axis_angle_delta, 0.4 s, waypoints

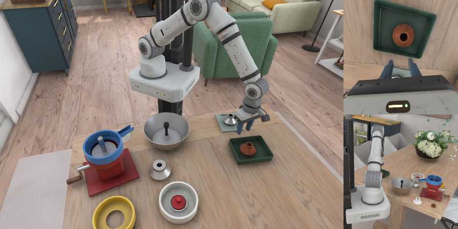R 224 573 75, -1 0 -100, 80 -60 0, 41. Base. Camera 972 600 756, -67 -35 -66, -47 88 0

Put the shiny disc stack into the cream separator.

position: -9.3 -8.4 0.3; rotation: -0.84 0.44 0.30 0.2
base: 0.0 0.0 0.0
